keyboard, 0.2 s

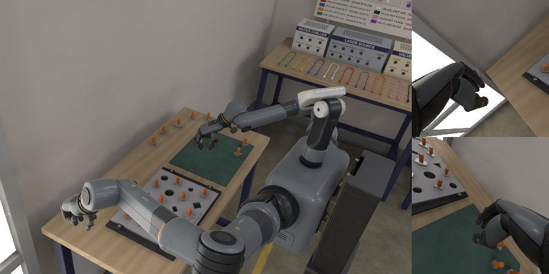R 99 957 1272, -1 100 0, -100 -1 9, 22, tips 17 28 123, 25 66 125, 6 66 125, -13 40 67. L -271 856 723, 0 100 0, 83 0 -56, 23, tips 17 -27 124, 25 -66 125, 6 -66 124, -13 -40 66. Base. Camera 1043, 6 58 81, 99 -10 0

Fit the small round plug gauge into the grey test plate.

R> d14 w45 x1
